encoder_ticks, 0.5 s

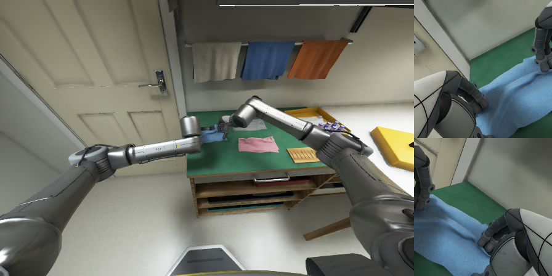R joints 53 45 -49 89 -132 60 -138, 699 -127 22, 3 12 -99, 98 19 5, 45, tips 14 20 134, 25 81 136, 6 81 135, -11 82 132. L joints 56 29 -69 104 22 -88 95, 667 21 22, 8 -9 -99, -98 -21 -6, 44, tips 14 -21 134, 25 -81 135, 7 -81 135, -12 -81 131. Torso joints 665. Base. Head -4 45. Camera 137 -6 565, 70 -4 -72, -6 -100 0
2649,2565,1493,3065,542,2730,476,45,14,20,134,25,81,136,6,81,135,-11,82,132,2688,2382,1262,3231,2293,1041,3133,44,14,-21,134,25,-81,135,7,-81,135,-12,-81,131,665,0,0,2048,2006,2564

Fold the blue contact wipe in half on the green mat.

2645,2562,1490,3059,538,2723,475,45,13,20,134,24,81,136,6,82,135,-11,82,132,2683,2379,1260,3222,2288,1049,3133,46,14,-19,134,25,-82,135,7,-82,135,-12,-82,131,665,0,0,2048,2006,2564
